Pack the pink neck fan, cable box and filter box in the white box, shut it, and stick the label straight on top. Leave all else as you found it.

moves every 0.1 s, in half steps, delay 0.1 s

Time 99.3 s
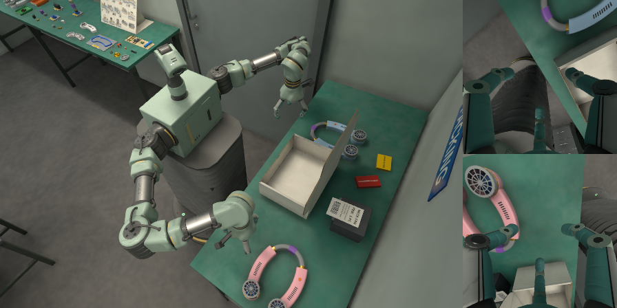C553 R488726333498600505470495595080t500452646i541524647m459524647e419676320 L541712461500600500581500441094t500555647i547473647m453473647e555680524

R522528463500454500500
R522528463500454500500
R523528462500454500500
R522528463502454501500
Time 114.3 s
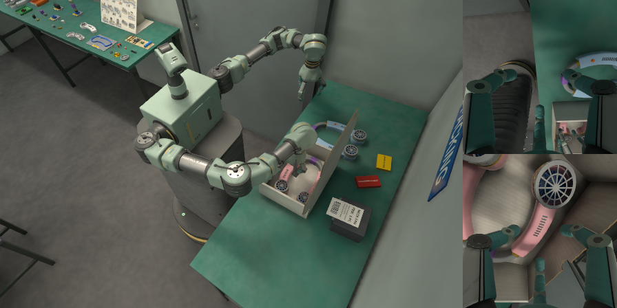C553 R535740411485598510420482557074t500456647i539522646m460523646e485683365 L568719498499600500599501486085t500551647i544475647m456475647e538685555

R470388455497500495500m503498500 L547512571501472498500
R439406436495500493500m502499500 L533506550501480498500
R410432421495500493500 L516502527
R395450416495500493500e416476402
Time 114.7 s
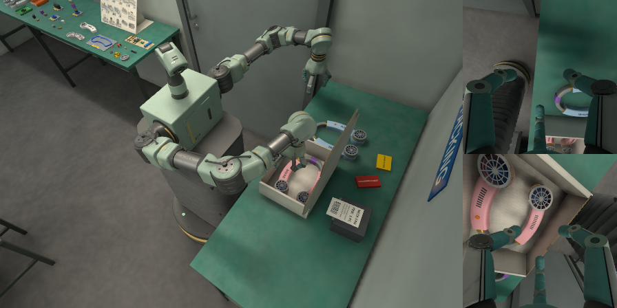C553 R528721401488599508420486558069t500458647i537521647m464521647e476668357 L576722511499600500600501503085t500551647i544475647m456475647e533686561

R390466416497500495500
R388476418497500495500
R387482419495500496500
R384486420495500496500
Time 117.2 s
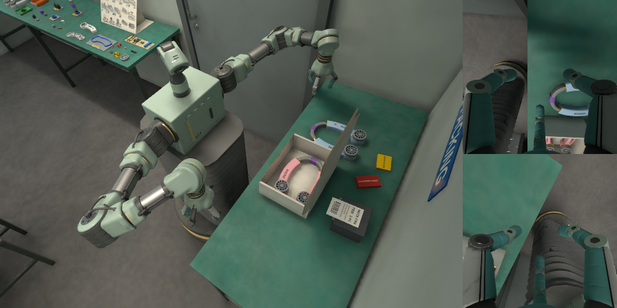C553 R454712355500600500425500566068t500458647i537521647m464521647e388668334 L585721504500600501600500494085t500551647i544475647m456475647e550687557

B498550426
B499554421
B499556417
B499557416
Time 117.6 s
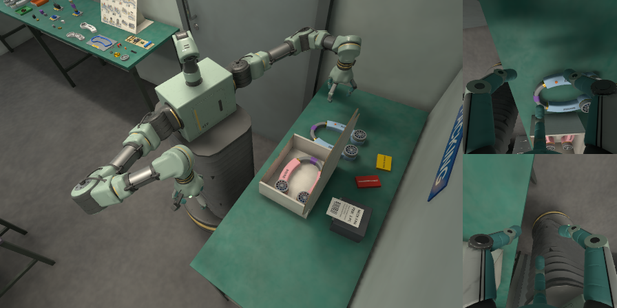C553 R444712369500600500440500580068t500458647i537521647m464521647e375668362 L603721488500600501596500473085t500551647i544475647m456475647e581687546

B498556417
B498553421
B498549427
B499544435
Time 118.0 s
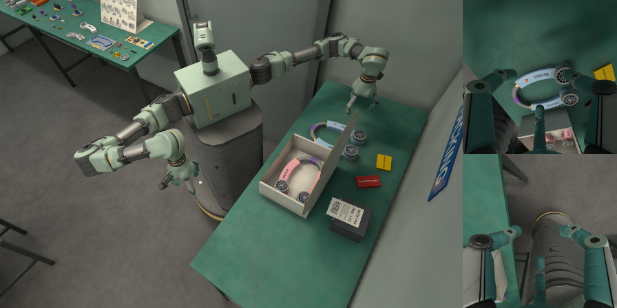C553 R437712385500600500459500591068t500458647i537521647m464521647e368668393 L619722465500600501588501452085t500551647i544475647m456475647e609687527

B498538445
B499529457
B499520470
B499511483
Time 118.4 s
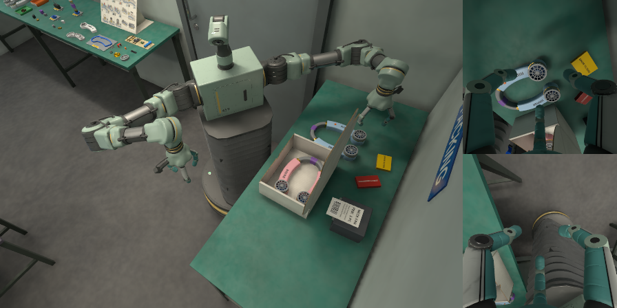C553 R435712396500600500473500596068t500458647i537521647m464521647e367668412 L626722449500600501580501440085t500551647i544475647m456475647e624687513

hold
hold
hold
hold
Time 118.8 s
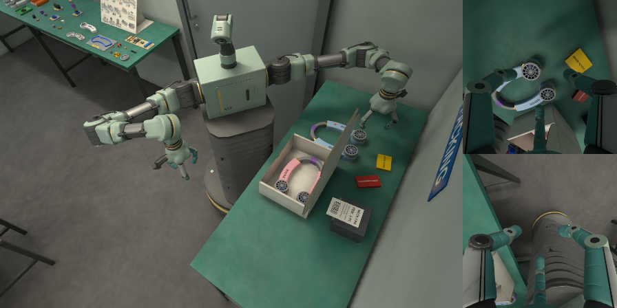C553 R433712397500600500475500597068t500458647i537521647m464521647e367668414 L626721447500600501579500438085t500551647i544475647m456475647e625687512

hold
hold
hold
hold
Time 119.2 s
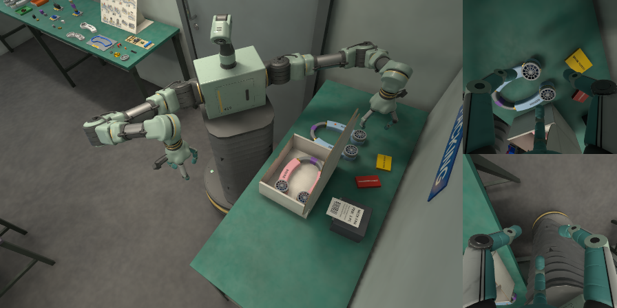C553 R434712397500600500475500597068t500458647i537521647m464521647e367668414 L626722447500600501579500439085t500551647i544475647m456475647e625687513

hold
L496502486500494500500
L494508468500488500500
L491516441500478500500
L485522423500470500500
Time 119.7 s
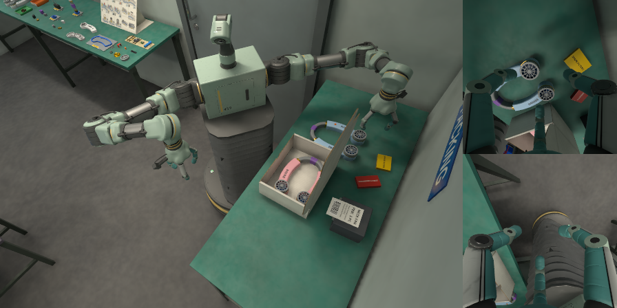C553 R434712398500600500475500597068t500458647i537521647m464521647e367668414 L626723444500600501581501442085t500551647i544475647m456475647e625687508

L484526406498464499500
L482530396498460499500
L482532391498460499500
L480534389500458500500
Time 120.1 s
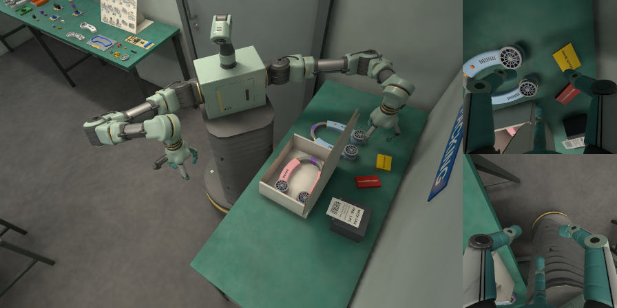C553 R434712397500600500475500597068t500458647i537521647m464521647e367668414 L624727430500600501590500457085t500551647i544475647m456475647e625688497

L482534391500458500500
L482532393498458499500
L482528402498462499500
L486524413498466499500
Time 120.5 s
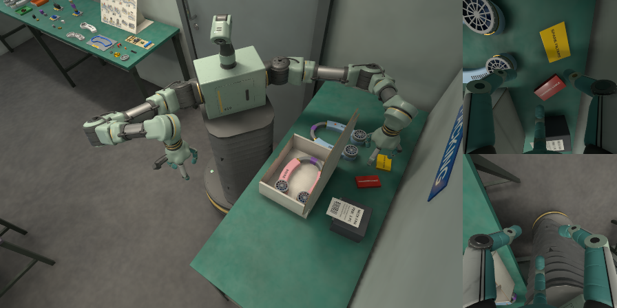C553 R434712397500600500475500597068t500458647i537521647m464521647e367668414 L621733411500600501598501481085t500551647i544475647m456475647e621691479

L487518433498474499500
L491512452498482499500
L494506473498490499500
hold
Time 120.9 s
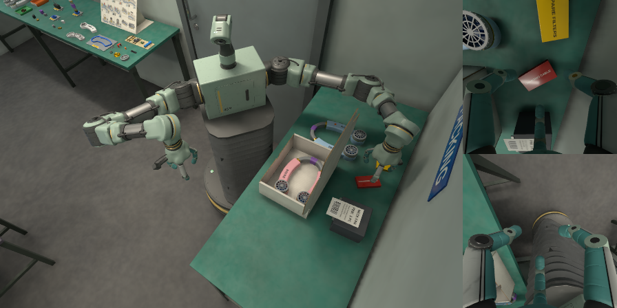C553 R434712397500600500475500597068t500458647i537521647m464521647e367668414 L619738397500600501600500499085t500551647i544475647m456475647e616693465

hold
hold
L500510503
L502524501
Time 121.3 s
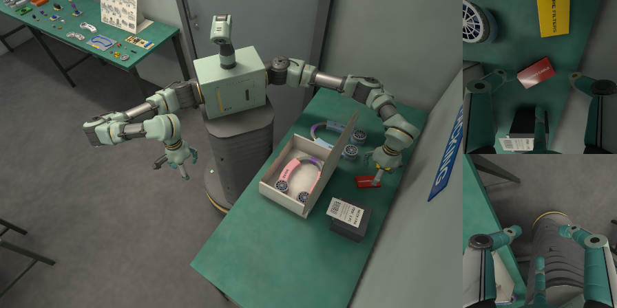C553 R434712397500600500475500597068t500458647i537521647m464521647e367668414 L619738396500600500600500500085t500551647i544475647m456475647e616693465

L502544501
L503556500
L502562501
L500558500
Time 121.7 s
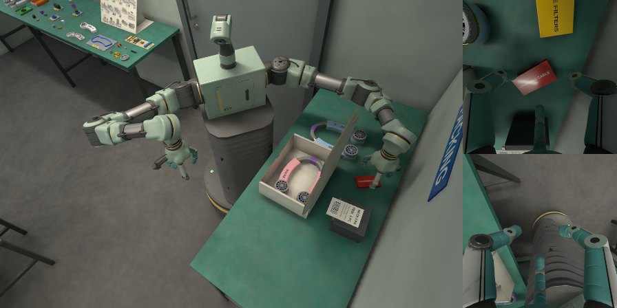C553 R434712397500600500475500597068t500458647i537521647m464521647e367668414 L619746396500600501600500500085t500551647i544475647m456475647e616697465

L499546502
L499534502
L499520502
L499508502
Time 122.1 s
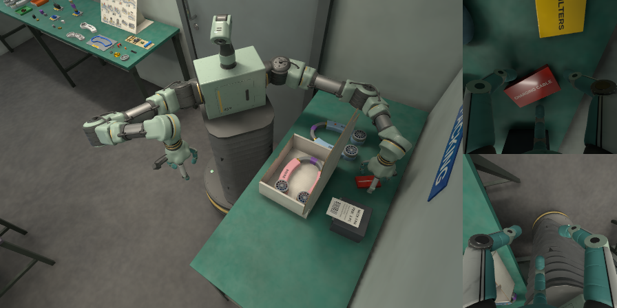C553 R434712397500600500475500597068t500458647i537521647m464521647e367668414 L619754396500600501600500500085t500551647i544475647m456475647e616702466

hold
hold
L499500504t500496500i496502500m504502500
L499502507t500488500i490506500m510506500
L499504507t500488500i490506500m510506500
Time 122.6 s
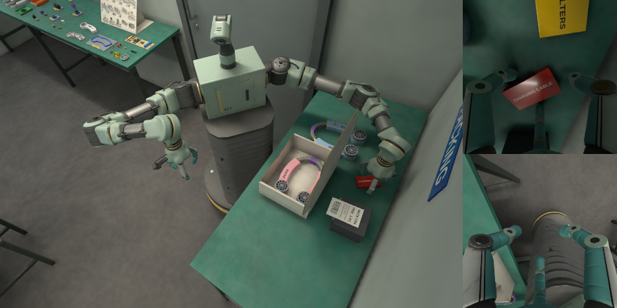C553 R434712397500600500475500597068t500458647i537521647m464521647e367668414 L619755396500600500600500500081t500549647i542476647m458476647e616703466

Lt500488500i490506500m510506500
L500498503t500489500i490506500m511506500
L500494503t500497499i495503499m505502499
L500478503t500494498i491505498m508505498
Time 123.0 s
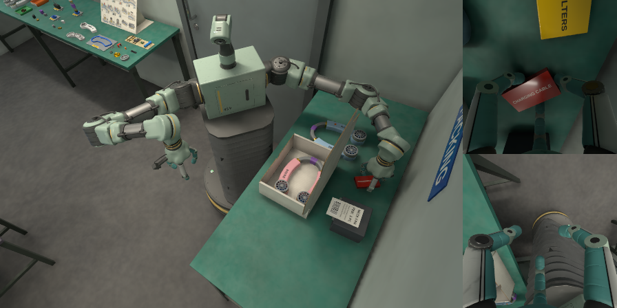C553 R434712397500600500475500597068t500458647i537521647m464521647e367668414 L619756396500600500600500500055t500534647i531482647m468482647e616703466

L500456506t500492497i488506496m512507496
L504424511m511506497
L509402524
L515388540t500496499m512503497
